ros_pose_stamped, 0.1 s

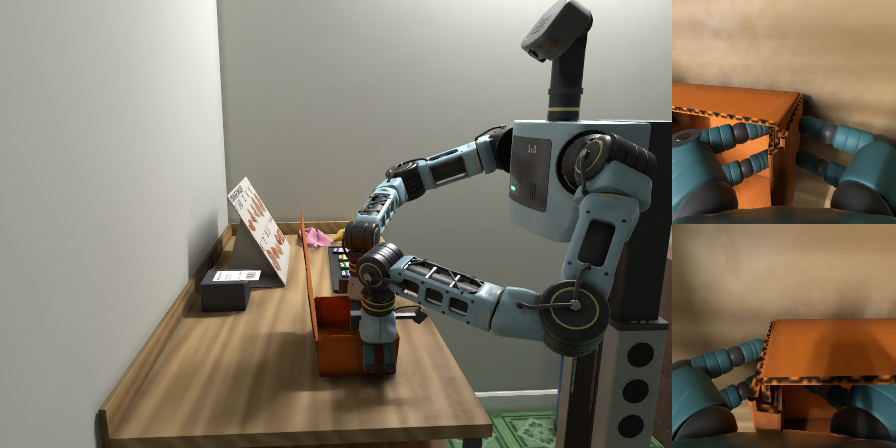R 461 -33 -4, 0 1 -100, -3 100 1, 28, tips 19 -22 109, 19 22 109, -19 22 109, -19 -22 109. L 453 169 15, 1 -25 -97, -3 97 -25, 19, tips 19 19 107, 19 -17 105, -19 -17 105, -19 18 106. Base. Camera 555 1059 490, -3 -98 -22, -100 4 -1
right_pose: {position: {x: 0.4605, y: -0.0331, z: -0.0044}, orientation: {x: -0.015, y: 1.000, z: 0.003, w: 0.002}}
right_gripper: {position: 0.0278}
right_thumb: {thumb_x: 0.0186, thumb_y: -0.0221, thumb_z: 0.1091}
right_index: {index_x: 0.0186, index_y: 0.0219, index_z: 0.1091}
right_middle: {middle_x: -0.0186, middle_y: 0.0221, middle_z: 0.1092}
right_ring: {ring_x: -0.0186, ring_y: -0.0221, ring_z: 0.1090}
left_pose: {position: {x: 0.4534, y: 0.1694, z: 0.0147}, orientation: {x: -0.016, y: 0.992, z: -0.128, w: 0.004}}
left_gripper: {position: 0.0191}
left_thumb: {thumb_x: 0.0186, thumb_y: 0.0186, thumb_z: 0.1071}
left_index: {index_x: 0.0186, index_y: -0.0167, index_z: 0.1053}
left_middle: {middle_x: -0.0186, middle_y: -0.0168, middle_z: 0.1050}
left_ring: {ring_x: -0.0186, ring_y: 0.0177, ring_z: 0.1058}
base: {forward: 0.0000, left: 0.0000, turn_left: 0.000}

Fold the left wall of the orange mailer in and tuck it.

right_pose: {position: {x: 0.4597, y: -0.0341, z: -0.0180}, orientation: {x: -0.015, y: 1.000, z: -0.004, w: 0.000}}
right_gripper: {position: 0.0378}
right_thumb: {thumb_x: 0.0185, thumb_y: -0.0223, thumb_z: 0.1084}
right_index: {index_x: 0.0186, index_y: 0.0320, index_z: 0.1160}
right_middle: {middle_x: -0.0186, middle_y: 0.0250, middle_z: 0.1117}
right_ring: {ring_x: -0.0186, ring_y: -0.0224, ring_z: 0.1086}
left_pose: {position: {x: 0.4546, y: 0.1717, z: 0.0051}, orientation: {x: -0.017, y: 0.998, z: -0.053, w: 0.000}}
left_gripper: {position: 0.0132}
left_thumb: {thumb_x: 0.0186, thumb_y: 0.0154, thumb_z: 0.1051}
left_index: {index_x: 0.0186, index_y: -0.0132, index_z: 0.1052}
left_middle: {middle_x: -0.0186, middle_y: -0.0132, middle_z: 0.1049}
left_ring: {ring_x: -0.0186, ring_y: 0.0138, ring_z: 0.1048}
